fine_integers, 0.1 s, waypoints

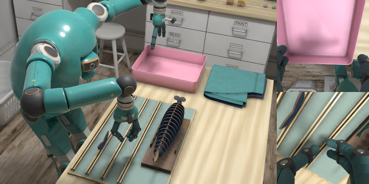R 456 -358 109, 1 3 -100, 75 66 2, 12, tips 0 -15 146, 12 14 147, -12 14 146. L 373 287 189, 1 0 -100, 0 -100 0, 126, tips 0 75 145, 12 -74 147, -12 -74 147. Base. Camera 830 -1384 1062, -25 78 -57, 94 33 4
45643,-35848,10943,-12888,-28602,-453,1235,0,-1524,14560,1151,1398,14652,-1152,1444,14648,37262,28725,18901,-31407,17,-81,12610,0,7514,14545,1151,-7402,14657,-1152,-7402,14656,0,0,0

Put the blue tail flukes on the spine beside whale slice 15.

40356,-35177,9665,-18331,-25276,-264,1338,0,-1517,14564,1151,1353,14640,-1152,1422,14638,37220,28746,18897,-31359,18,-326,12610,0,7513,14545,1151,-7402,14656,-1152,-7402,14656,-23,-10,0
